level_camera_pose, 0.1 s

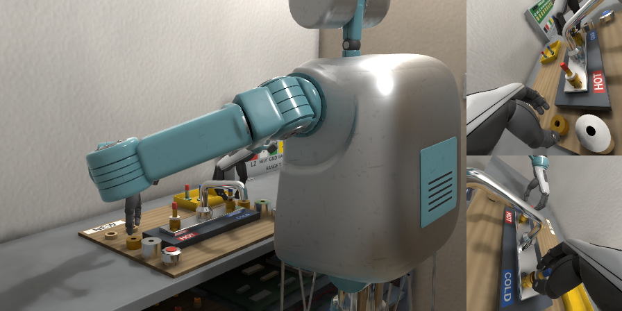R -7 462 1488, 0 100 0, -100 0 -7, 18, tips 15 30 124, 24 62 125, 6 64 125. L -244 477 1290, 0 100 0, 4 0 -100, 45, tips 15 -17 124, 24 -76 126, 6 -77 126. Base. Camera 546, 0 23 97, 100 0 0
R498615622500600500400500493018t500500500i500500500m500500500 L439619573500600500504500400045t500500500i500500500m500500500 B500500500

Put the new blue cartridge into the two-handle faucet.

R498617622500600500400500493003t501508498i499496499m500497499 L439619573500600500504500400044i500501500m500501500
